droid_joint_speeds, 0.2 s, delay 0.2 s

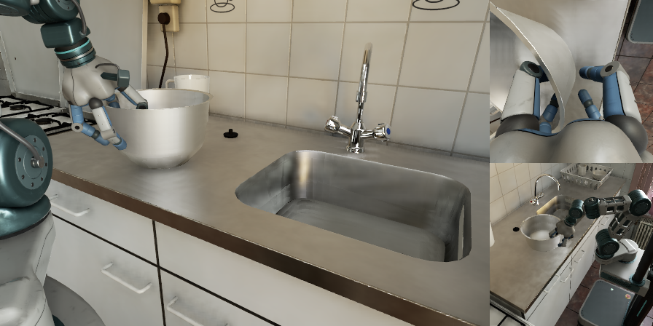R joints -53 18 -31 137 20 53 -119, 422 214 235, 39 1 -92, -65 71 -27, 47, tips 0 -33 157, 33 0 157, 0 33 157, -32 0 158. Torso joints 540. Camera 1 -347 431, 79 49 -37, 53 -85 1

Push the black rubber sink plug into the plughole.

[-0.26, 0.07, -0.04, -0.40, 0.56, 0.32, -0.42, 0.71, 0.000, 0.000, 0.000, 0.000, 0.000, 0.000, 0.000, 0.000, 0.000, 0.000, 0.000, 0.000, 0.000]
